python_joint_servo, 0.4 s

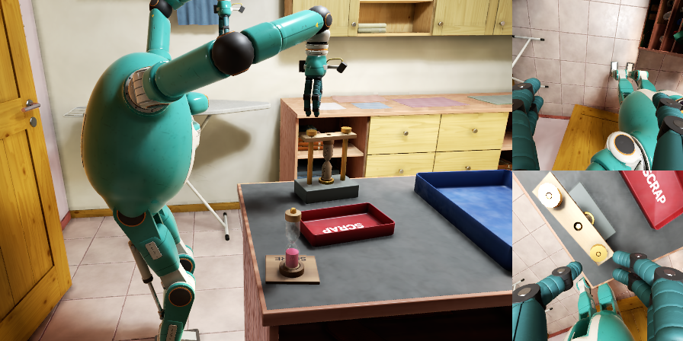R joints 106 78 -73 91 108 -102 158, 474 -314 1130, 1 0 -100, -48 -88 0, 35, tips 0 -27 145, 12 25 147, -12 25 147. L joints 17 138 25 96 -36 107 -62, 289 331 1297, 0 0 -100, 0 -100 0, 126, tips 0 75 145, 12 -74 147, -12 -74 147. Torso joints 476. Base. Camera 127 -1403 1355, 15 93 -34, 99 -16 -1
right.servo_j([1.849, 1.359, -1.280, 1.594, 1.879, -1.775, 2.752])
right.gripper.move(0.035)
right.move_thumb(0.000, -0.027, 0.145)
right.move_index(0.012, 0.025, 0.147)
right.move_middle(-0.012, 0.025, 0.147)
left.servo_j([0.292, 2.415, 0.433, 1.677, -0.625, 1.867, -1.076])
left.gripper.move(0.126)
left.move_thumb(0.000, 0.075, 0.145)
left.move_index(0.012, -0.074, 0.147)
left.move_middle(-0.012, -0.074, 0.147)
torso.move(0.476)
base.move(0.000, 0.000, 0.000)

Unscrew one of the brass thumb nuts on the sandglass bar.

right.servo_j([1.761, 1.369, -1.301, 1.681, 1.840, -1.668, 2.897])
right.gripper.move(0.034)
right.move_thumb(0.000, -0.026, 0.145)
right.move_index(0.012, 0.025, 0.146)
right.move_middle(-0.012, 0.025, 0.146)
